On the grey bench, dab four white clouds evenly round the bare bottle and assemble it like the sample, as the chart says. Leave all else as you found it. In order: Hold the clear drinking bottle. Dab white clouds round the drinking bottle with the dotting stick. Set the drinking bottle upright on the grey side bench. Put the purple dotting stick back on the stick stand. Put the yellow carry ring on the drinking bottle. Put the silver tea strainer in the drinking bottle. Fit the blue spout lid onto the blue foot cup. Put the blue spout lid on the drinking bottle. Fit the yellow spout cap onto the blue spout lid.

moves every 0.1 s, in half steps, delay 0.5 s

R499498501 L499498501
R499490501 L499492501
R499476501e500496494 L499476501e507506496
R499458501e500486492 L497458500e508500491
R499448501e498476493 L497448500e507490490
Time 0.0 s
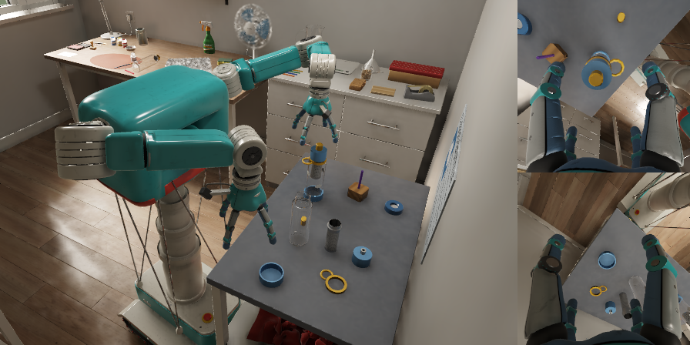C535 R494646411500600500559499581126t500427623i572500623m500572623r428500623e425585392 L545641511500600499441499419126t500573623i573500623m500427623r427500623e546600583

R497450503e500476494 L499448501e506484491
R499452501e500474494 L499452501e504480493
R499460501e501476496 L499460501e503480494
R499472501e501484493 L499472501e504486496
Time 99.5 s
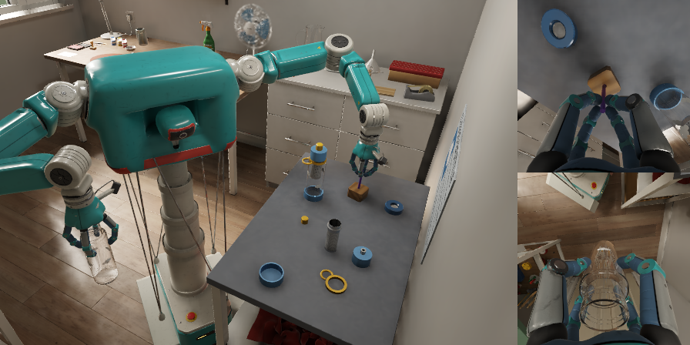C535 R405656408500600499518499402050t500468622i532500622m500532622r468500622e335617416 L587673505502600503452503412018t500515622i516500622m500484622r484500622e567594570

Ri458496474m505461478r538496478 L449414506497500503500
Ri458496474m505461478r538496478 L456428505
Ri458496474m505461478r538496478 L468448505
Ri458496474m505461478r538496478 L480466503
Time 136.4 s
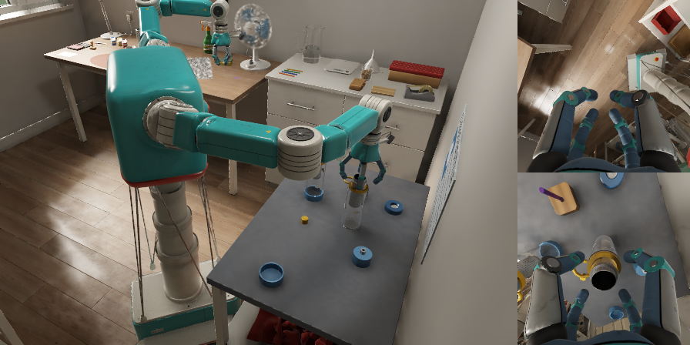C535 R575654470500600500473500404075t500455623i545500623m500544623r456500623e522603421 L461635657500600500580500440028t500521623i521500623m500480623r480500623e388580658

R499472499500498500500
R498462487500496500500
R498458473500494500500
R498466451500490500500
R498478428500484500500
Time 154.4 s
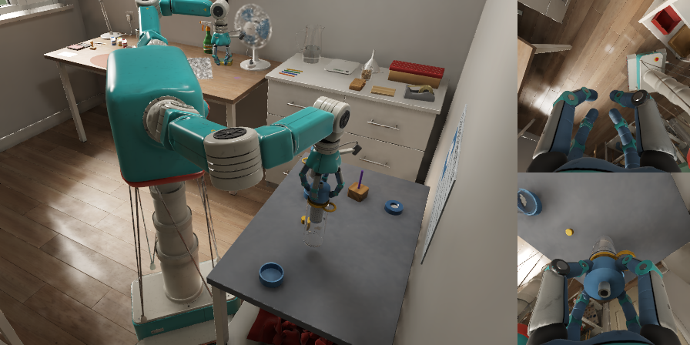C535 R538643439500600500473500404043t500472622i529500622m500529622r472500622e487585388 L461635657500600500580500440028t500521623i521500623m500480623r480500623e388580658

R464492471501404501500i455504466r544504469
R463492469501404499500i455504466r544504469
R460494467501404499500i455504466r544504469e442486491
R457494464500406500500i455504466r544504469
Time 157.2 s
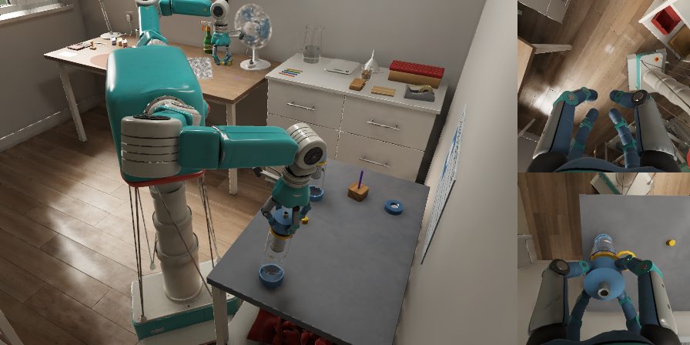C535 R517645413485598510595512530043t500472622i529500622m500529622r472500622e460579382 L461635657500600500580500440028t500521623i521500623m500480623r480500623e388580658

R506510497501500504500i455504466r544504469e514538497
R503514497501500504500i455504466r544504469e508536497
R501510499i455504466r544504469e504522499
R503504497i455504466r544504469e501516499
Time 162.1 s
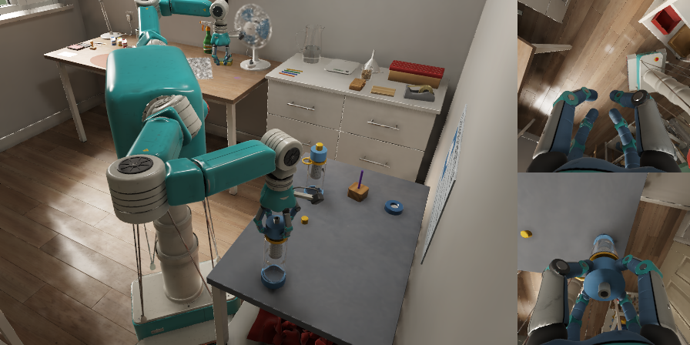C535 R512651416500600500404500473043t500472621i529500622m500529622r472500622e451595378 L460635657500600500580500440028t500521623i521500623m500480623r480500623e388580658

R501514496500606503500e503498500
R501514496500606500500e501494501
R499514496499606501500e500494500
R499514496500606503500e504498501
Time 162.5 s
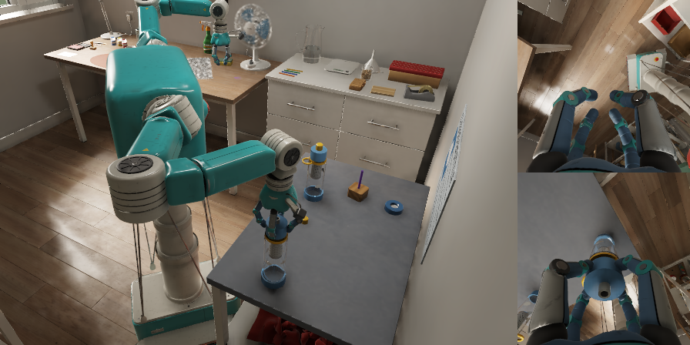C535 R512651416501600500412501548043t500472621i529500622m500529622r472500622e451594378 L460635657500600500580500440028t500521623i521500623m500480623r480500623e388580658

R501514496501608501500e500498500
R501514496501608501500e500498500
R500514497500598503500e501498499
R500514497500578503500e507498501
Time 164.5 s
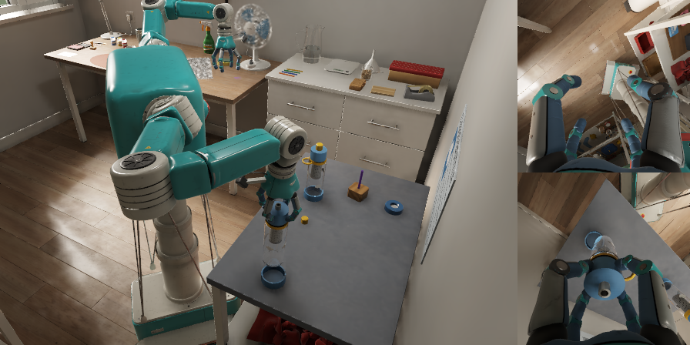C535 R513643424497599510546492589043t500472622i529500622m500529622r472500622e456593378 L469635638506598481598491482092t500553623i552500624m500448624r448500624e395586662

R505496547541420473500e520494505 L520502450462442522500
R504496545542422468500e521488507 L519502452462446525500
R506496545546422464500e521482507 L521502453462448527500
R506496545546426461500e523478508 L521502453459448530500
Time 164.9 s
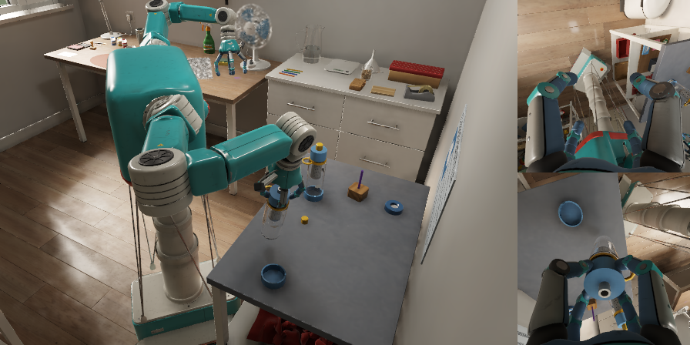C535 R514642438490594531484467593043t500472622i529500622m500529622r472500622e462591379 L475636625512591461596499529096t500555623i555500623m500446623r446500623e398588663

R505498544546430455500e524482510 L519502452459450533500
R503496542547432451500e527488509 L518502453458454535500
R503496542550436448500e528488511 L518502453458458537500
R505498544550440446500 L519502454457460539500
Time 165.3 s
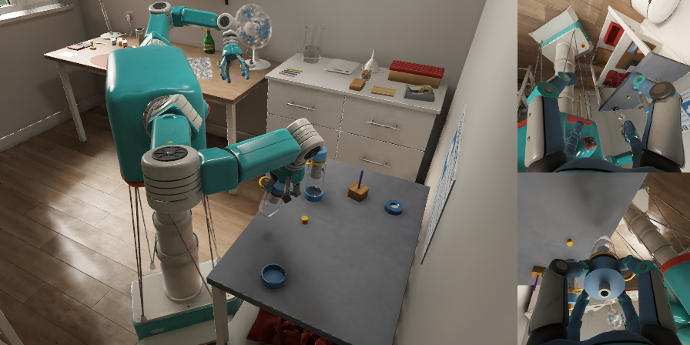C535 R516642449484584551430454554043t500472622i529500622m500529622r472500622e466588380 L479637614518580443574527561096t500555623i555500623m500445623r446500623e400592664

R505498544551444441500 L521502453458462540500
R504496545553448437500 L520502450457464542500
R504498545553452437500 L519502449457468544500
R505498547553456434500 L519504449455472546500
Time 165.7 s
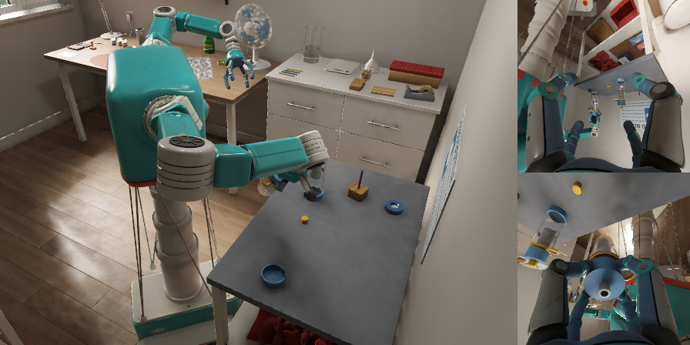C535 R517641459478570568404474496043t500472622i529500622m500529622r472500622e472585383 L484637603523565428539562568096t500555623i555500623m500445623r446500623e404596665

R505498549556462431500 L522504446454476547500
R505496552557466430500 L522504443454478550500
R505496555557470427500 L525502440454480550500
R505496558558476426500 L526502436454484550500
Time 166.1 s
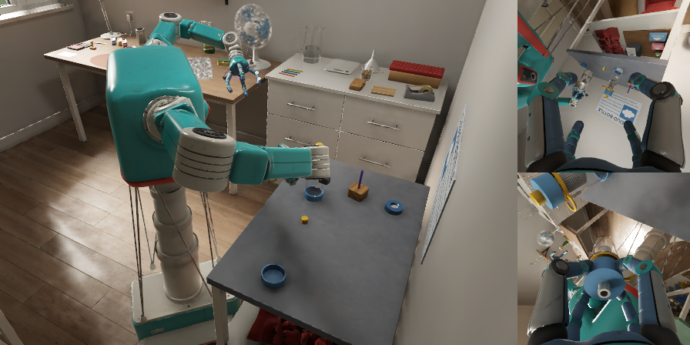C535 R518641469474551582413525457043t500472622i529500622m500529622r472500622e481583386 L489638593527547416499587549096t500555623i555500623m500445623r446500623e409603666

R505496564557482427500 L529504430455488549500
R505496566553486428500 L530504426457492547500
R507496565546492438500 L527502432465496539500
R504494559537496453500 L523502442475498529500
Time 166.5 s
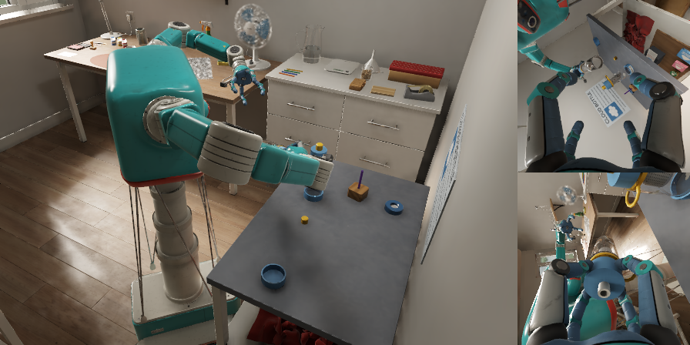C535 R520640482471528591459583462043t500472622i529500622m500529622r472500622e492585392 L495638579530524408455589509096t500555623i555500623m500445623r446500623e418613665

R502494544525498469500 L516500457483498517500
R500496525514500483500 L507498473492498509500
R499496513507500493500e511504511 L501498487497500503500
hold
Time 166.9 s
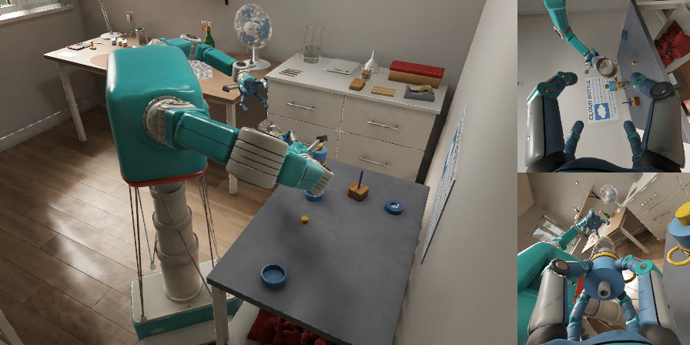C535 R521640494470510595504600491043t500472622i529500622m500529622r472500622e503593398 L501639566530507405430569483096t500555623i555500623m500445623r446500623e430626661

L500498500500500500500
hold
hold
L497496500
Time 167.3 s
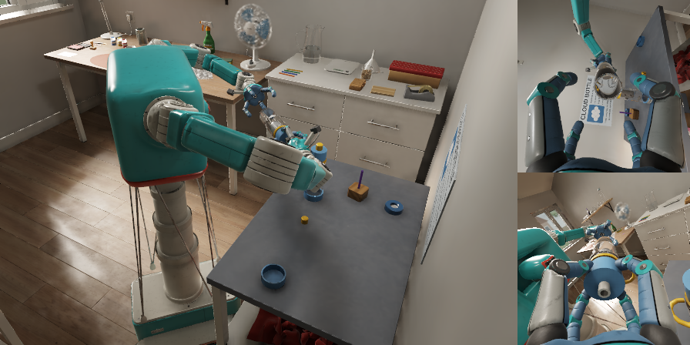C535 R522639502470501595524597507043t500472622i529500622m500529622r472500622e508597401 L504640557531500405423558475096t500555623i555500623m500445623r446500623e435630658

hold
R499496499503500500500
hold
hold
R497496489499500496500
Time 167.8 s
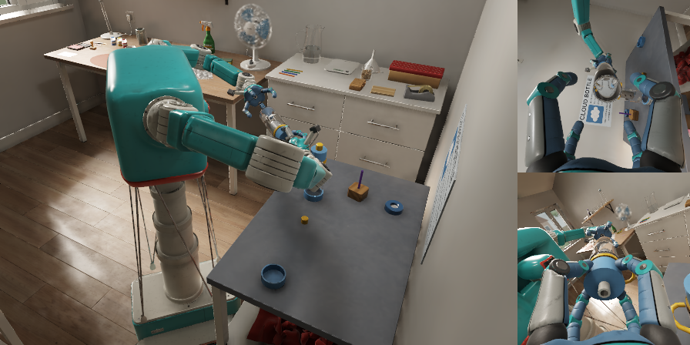C535 R522639503470501595524597507043t500472622i529500622m500529622r472500622e508597402 L504640557531500405423558475096t500555623i555500623m500445623r446500623e435630657

R498496473496500490500
R501496448488498480500
R502496429481496468500
R502494421474494455500
R503494422468490450500
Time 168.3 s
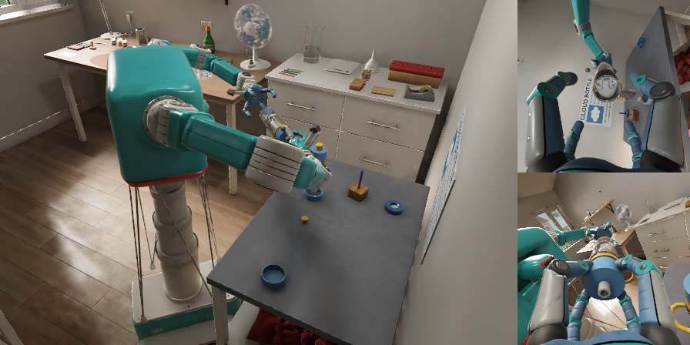C535 R522639502470501595525596507043t500472622i529500622m500529622r472500622e507596401 L504640558531500405423558475096t500555623i555500623m500445623r446500623e435630658

R503494428467486448500
R500494434467482448500
R502492438465478450500
R502492441464476451500
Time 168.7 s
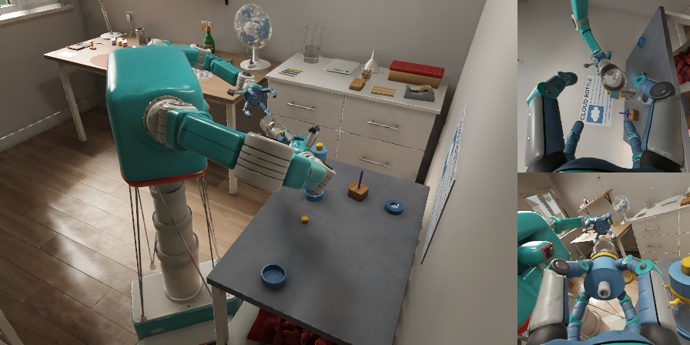C535 R522640488470522593547588495043t500472622i529500622m500529622r472500622e497589394 L504640557531500405423558475096t500555623i555500623m500445623r446500623e435630658

R501494442463472455500
R501494442463470458500
R501496442463466461500m500455467r545500466
R501496442461464462500
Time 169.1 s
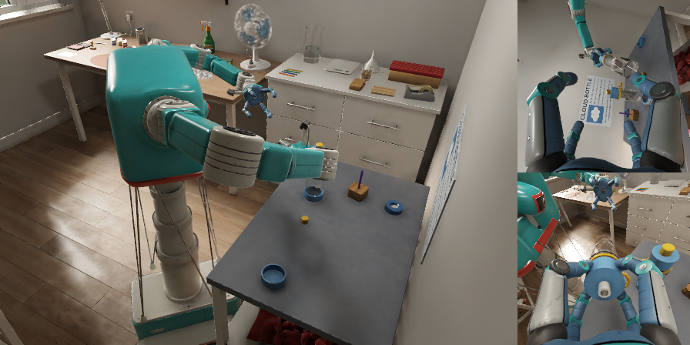C535 R523640473474556579578560483043t500472622i529500622m500529622r472500622e485584388 L504640557531500405423558475096t500555623i555500623m500445623r446500623e435630658

R501496439460462467500
R500494436460460469500
R500496431459462474500
R500496428460462478500
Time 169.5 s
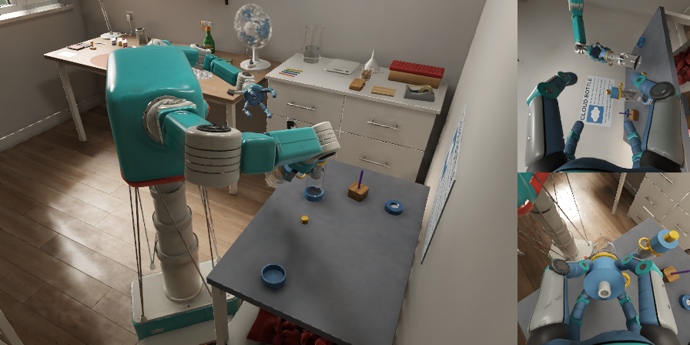C535 R524640462481579558594531487043t500472622i529500622m500529622r472500622e479582386 L504640557531500405423558475096t500555623i555500623m500445623r446500623e435630658

R502496429466468484500
R502498438474476489500
R499498455483484495500
R498496473491492497500
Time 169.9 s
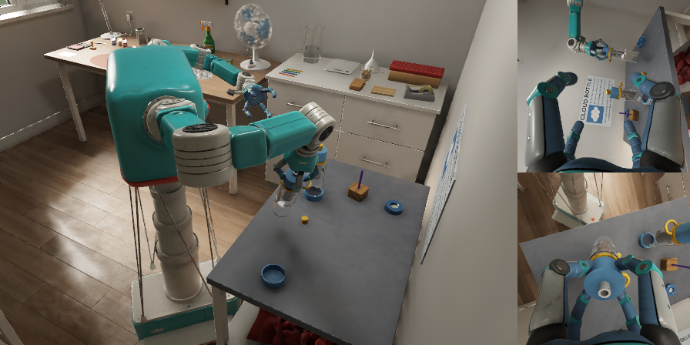C535 R524641447491596527599506510043t500472622i529500622m500529622r472500622e476581385 L504640557531500405423558475096t500555623i555500623m500445623r446500623e435630658

R498496487
hold
R500496500500500500500
R499496501
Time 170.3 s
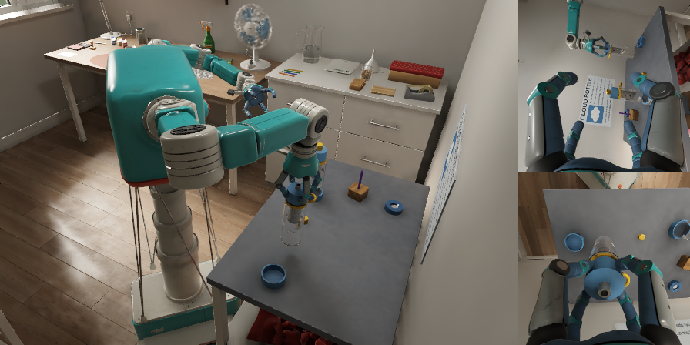C535 R525641432499600502595500531043t500472622i529500622m500529622r472500622e472581383 L504640557531500405423558475096t500555623i555500623m500445623r446500623e435630658

hold
R497496500499500499500
hold
hold
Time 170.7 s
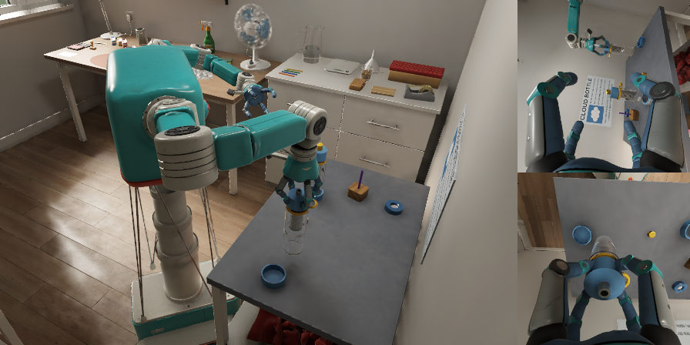C535 R525641430500600501595500532043t500472622i529500622m500529622r472500622e471581383 L504640557531500405423558475096t500555623i555500623m500445623r446500623e435630658

R491496492
R483498480e474508492
R466498464500502500500e452516487
R455498451e432520484
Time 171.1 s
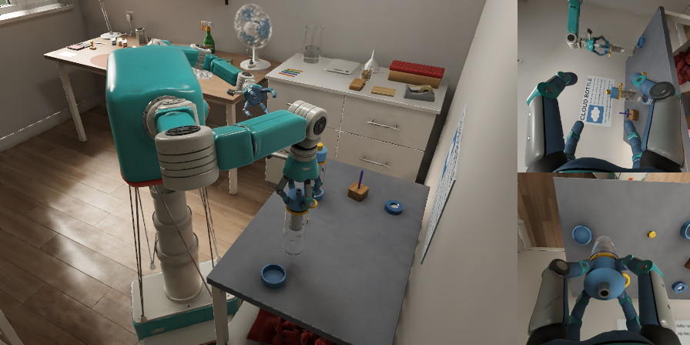C535 R525641430500600500595500532043t500472622i529500622m500529622r472500622e471581383 L504640557531500405423558475096t500555623i555500623m500445623r446500623e435630658

R451498447500502500500
R455498454
R468496467
R481496479
